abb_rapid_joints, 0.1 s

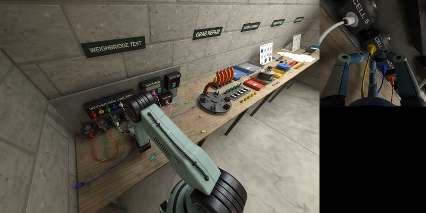R joints -13 59 117 13 -83 60, 606 87 899, 99 -1 -15, 7 -87 49, 21, tips 0 -19 146, 16 9 146, -16 10 146. Torso joints 310. Base. Camera 40 167 1567, 62 -38 -69, -52 -85 0
MoveAbsJ [-12.8,59.5,117.4,13.2,-83.3,59.8], vmax, fine, tool0;
g_MoveTo 21.3;
Set_thumb [0.0,-18.8,146.1];
Set_index [15.9,9.2,146.4];
Set_middle [-16.1,9.5,146.2];
Set_torso [309.9];
Set_base [0.0,0.0,0.0];

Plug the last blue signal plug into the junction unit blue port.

MoveAbsJ [-13.6,58.4,123.5,13.9,-88.2,60.9], vmax, fine, tool0;
g_MoveTo 21.7;
Set_thumb [0.0,-18.9,146.1];
Set_index [16.0,9.1,146.1];
Set_middle [-16.8,9.2,147.0];
